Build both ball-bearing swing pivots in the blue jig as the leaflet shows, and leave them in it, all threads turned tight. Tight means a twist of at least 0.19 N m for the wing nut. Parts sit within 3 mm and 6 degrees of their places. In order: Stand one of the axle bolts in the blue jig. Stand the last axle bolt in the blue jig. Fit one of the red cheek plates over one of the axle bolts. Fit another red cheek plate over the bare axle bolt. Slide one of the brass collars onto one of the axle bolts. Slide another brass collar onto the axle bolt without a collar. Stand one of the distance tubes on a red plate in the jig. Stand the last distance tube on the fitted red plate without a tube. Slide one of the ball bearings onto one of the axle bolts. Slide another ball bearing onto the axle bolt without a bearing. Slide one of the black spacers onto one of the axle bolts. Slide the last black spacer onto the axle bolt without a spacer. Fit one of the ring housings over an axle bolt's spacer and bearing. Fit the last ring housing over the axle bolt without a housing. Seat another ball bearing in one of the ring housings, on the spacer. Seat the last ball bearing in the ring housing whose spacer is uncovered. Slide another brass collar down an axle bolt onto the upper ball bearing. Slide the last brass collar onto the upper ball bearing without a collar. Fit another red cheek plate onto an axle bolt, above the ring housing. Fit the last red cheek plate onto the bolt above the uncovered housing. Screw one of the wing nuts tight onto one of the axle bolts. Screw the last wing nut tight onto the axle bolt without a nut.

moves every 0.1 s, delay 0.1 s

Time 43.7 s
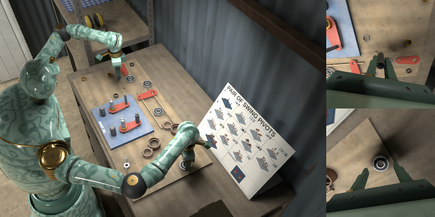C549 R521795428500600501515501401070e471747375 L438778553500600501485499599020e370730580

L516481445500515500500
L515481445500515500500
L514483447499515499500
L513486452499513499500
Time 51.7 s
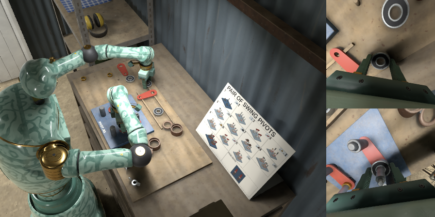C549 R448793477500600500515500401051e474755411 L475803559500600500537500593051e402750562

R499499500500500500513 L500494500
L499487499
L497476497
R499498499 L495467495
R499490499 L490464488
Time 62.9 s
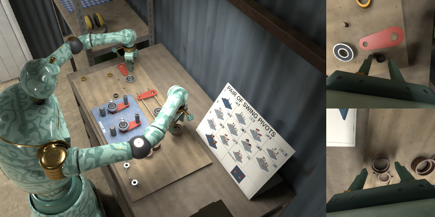C549 R513795478500600500442500418077e473750417 L450802594500600501503499600045e380750579

hold
hold
L500499499
L500499499500500500460
L500499499500500500460
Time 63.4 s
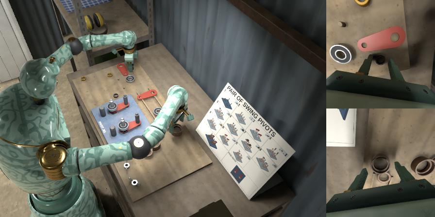C549 R513795478500600500442500418077e473750417 L450804594500600501503499600045e379751579

L499499500500500500463
hold
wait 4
L500491499
L500482498
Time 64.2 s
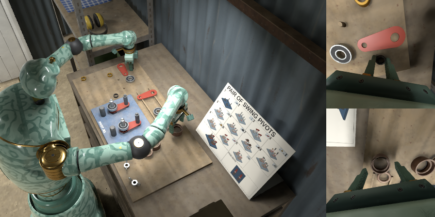C549 R513795478500600500442500418077e473750417 L450804594500600501503499600026e379751579

L499469492
L499460484
L499460472500501500500
L499465462499502501500
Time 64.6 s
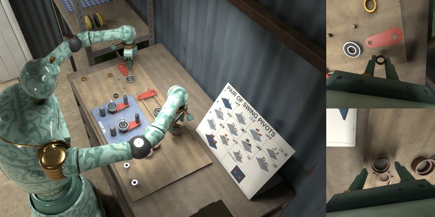C549 R513795478500600500442500418077e473749417 L450792591501600501503499600026e379745579

L498472452499502501500
L499477445499502500500
L498483441499503500500
L498487439499503501500
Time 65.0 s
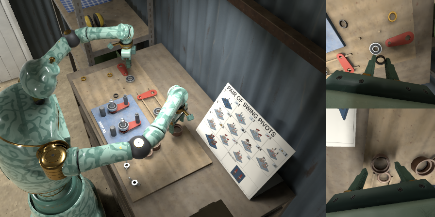C549 R513795478500600500442500418077e473750417 L450779572501600501506499600026e379737578

L498491438500502501500
L499493437500502501500
L498494437499503500500
L498495438499503500500
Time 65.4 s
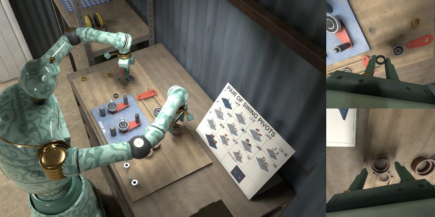C549 R513795478500600500442500418077e473750417 L450775546500600502510498600026e385731574

L498495437499503500500
L498495437499503500500
L498495437
L498494438499502500500
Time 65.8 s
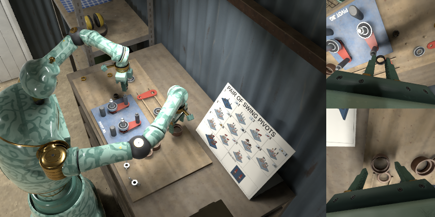C549 R513795478500600500442500418077e473749417 L450773520500600501514499599026e394725565

L499494438499503500500
L499495438499503500500
L498499441499502500500
L498502447499502500500e520500465
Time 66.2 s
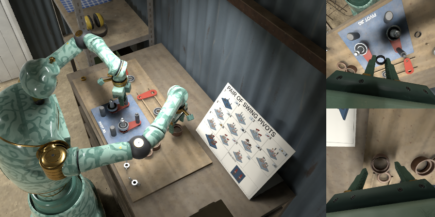C549 R513795478500600500442500418077e473749417 L450771493500600501518499598026e405719549

L499508464
L499512481
L499508493499501499500
L499502498500501499500
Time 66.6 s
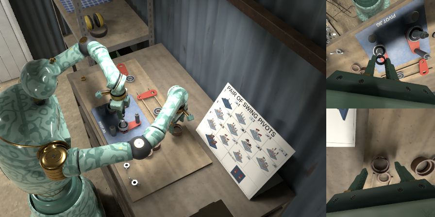C549 R513795478500600500442500418077e474750417 L450774478500600501519499598026e411720539

hold
hold
hold
hold
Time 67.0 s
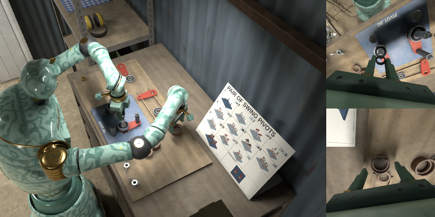C549 R513795478500600500442500418077e474750417 L450775477501600501520499598026e411721538

L499505499
L499511499
L499516500
L499518500
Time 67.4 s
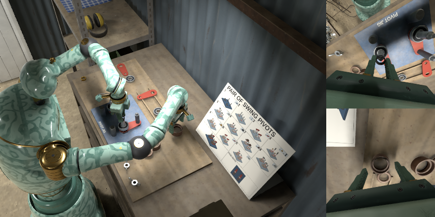C549 R513795478500600500442500418077e474750417 L449778477501600501520499598026e412722538

L499522500
L499523499
L499518499
L499510500
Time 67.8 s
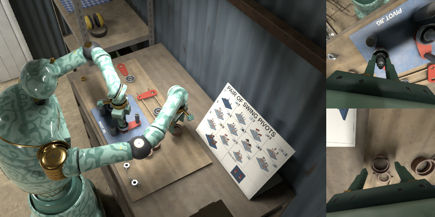C549 R513795478500600500442500418077e474750417 L450787477501600501520499598026e414728539

L499504500
hold
hold
L499500500500500500513
hold
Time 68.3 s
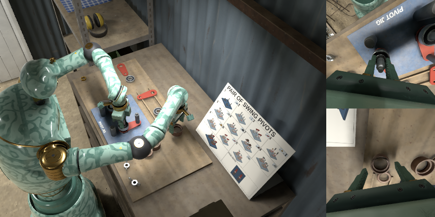C549 R513795478500600500442500418077e474750417 L450789477501600501520499598026e414729540

hold
hold
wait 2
L499494500
L499486500
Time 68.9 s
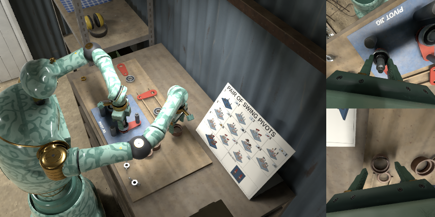C549 R513795478500600500442500418077e474750417 L449789477501600501520499598039e414730540

L499475502
L497462508
L494458520
L491462533
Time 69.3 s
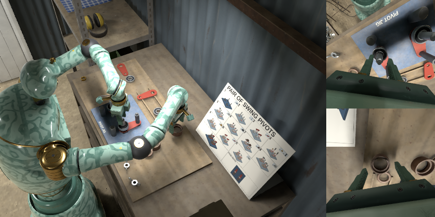C549 R513795478500600500442500418077e474750417 L449779479501600501520499598039e411723540

L488473546500500501506e475491534
L485484555
L484495560
L483504561
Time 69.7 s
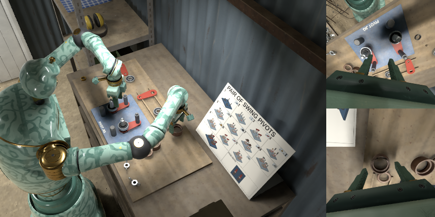C549 R513794478500600500443500418077e473749417 L444767497501600500520500598045e400718554

L484512560
L484519558
L485526552
L488532543
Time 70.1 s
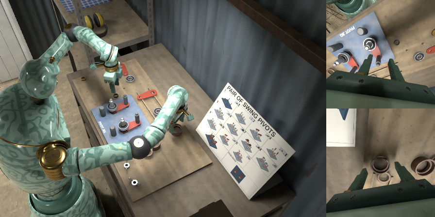C549 R513795478500600500442500418077e473749417 L437771522501600500520500598045e385724571

L491538532
L494542522e488534513
L496538513e492530509
L497529506
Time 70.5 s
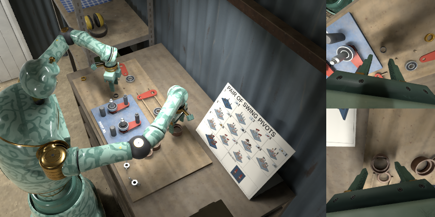C549 R513794478500600500442500418077e473749417 L434787536500600500521500598045e376737580

L498517501
hold
hold
hold
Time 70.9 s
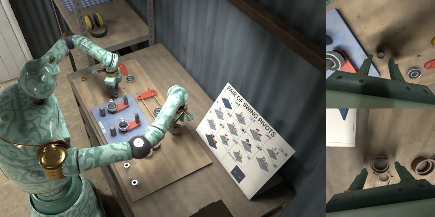C549 R513794478500600500442500418077e473749417 L433796538500600500520500598045e375743581

L500508500
L500517500
L500520500
L499516499
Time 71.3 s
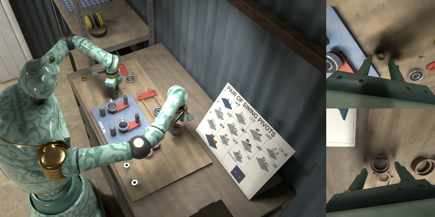C549 R513795478500600500442500418077e473749417 L433799538500600500520500598045e375745581

L499509499
L499503500500500499460
L500500500500500499460
L499499499500500500469
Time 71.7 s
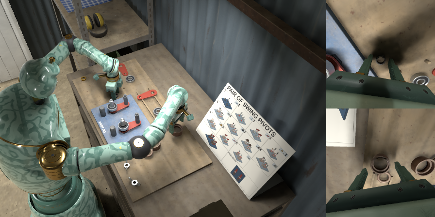C549 R513795478500600500443500418077e473749417 L433804538500600500520500598031e375748581

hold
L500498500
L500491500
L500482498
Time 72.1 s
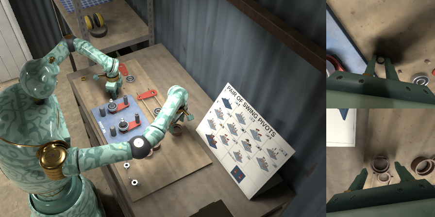C549 R513795478500600500442500418077e473749417 L433804538500600500520500598026e375748581

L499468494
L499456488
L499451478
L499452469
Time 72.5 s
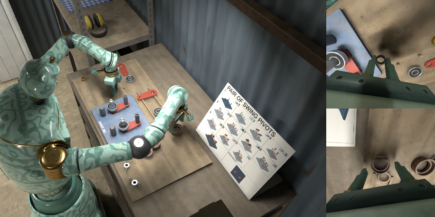C549 R513795478500600500442500418077e473749417 L433791536501600500520499598027e376740580

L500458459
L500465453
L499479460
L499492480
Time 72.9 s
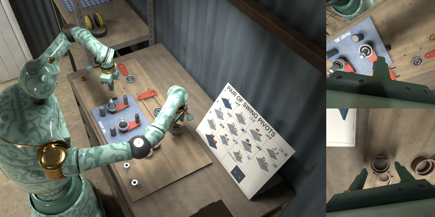C549 R513795478500600500442500418077e473749417 L433773519500600501520499598000e384724572

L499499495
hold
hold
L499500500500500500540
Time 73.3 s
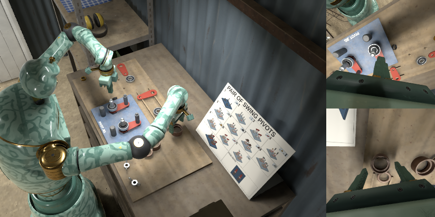C549 R513795478500600500443500418077e473749417 L433771514500600500520500598000e387722569

L499501502498503499540
L499503505496507497537
L499507511492513494500
L498510516489519492500
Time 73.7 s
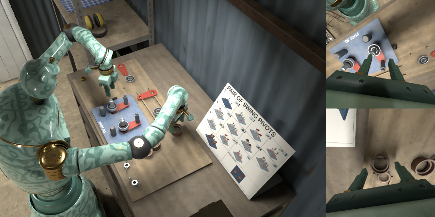C549 R513795478500600500442500418077e473749417 L433772515502600498525502597046e385724571

L497512520487523489500
L496514521486525487500
L496516522487525484500
L497517522488525482500
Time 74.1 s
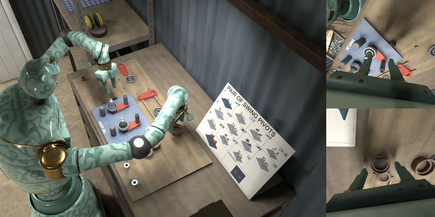C549 R513795478500600500442500418077e473749417 L432777523513596477556512582046e372742582

L497521521489523482500
L497525519491521482500
L497526514493516486500
L498525510496510490500
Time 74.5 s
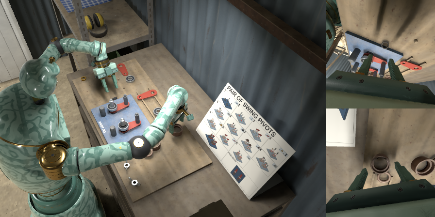C549 R513794478500600500442500418077e473749417 L431786532525586455582506556046e353758586

L499520505498505494500
L499513501
hold
L500501500500500500500
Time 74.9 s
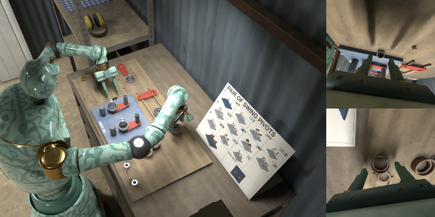C549 R513794478500600500442500418077e473749417 L430795535528581449588499548046e347763586

hold
hold
L502506494
L504513489
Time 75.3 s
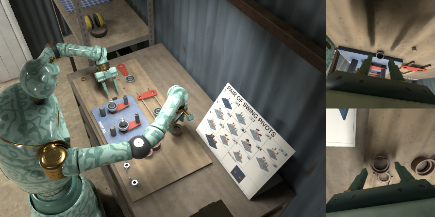C549 R513795478500600500442500418077e473749417 L430796535528581449588499548046e347763586

L505515489
L504512491
L502507494
hold
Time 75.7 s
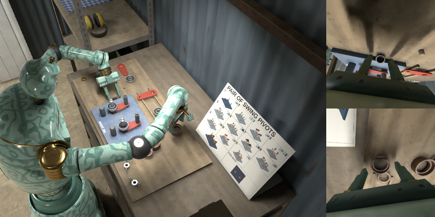C549 R513795478500600500442500418077e473749417 L432801531528581449588500548046e350766585

L500500500
L500500500500500500460
L499500500500500500460
L499499500500500500468
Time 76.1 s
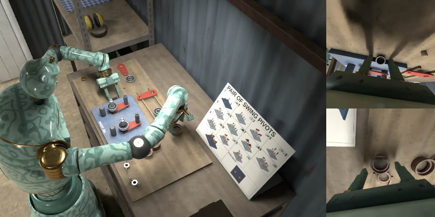C549 R513794478500600500442500418077e473749417 L433802530528581449588500548032e350767585

hold
hold
hold
L500492500
L500482499
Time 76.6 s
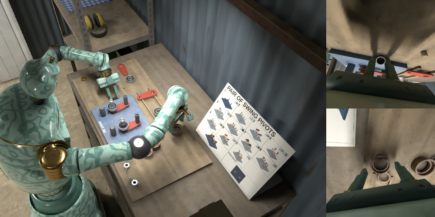C549 R513795478500600500442500418077e473749417 L433802530528581449588500548026e350767585

L499468497502500501500
L499457494504501502500
L500452489507501504500
L500454481512500507500
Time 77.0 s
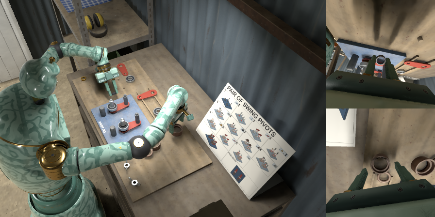C549 R513794478500600500442500418077e473749417 L433790529527583451588499547026e354761586

L501461470519500511500
L500469462526501514500
L500482460528501515500
L500495465525500513500
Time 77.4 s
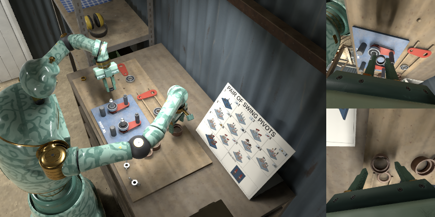C549 R513795478500600500442500418077e473749417 L433773518513596474588500547026e377743580

L499506478516500508500
L499512490507500503500
L499509498
L499503499500500500500
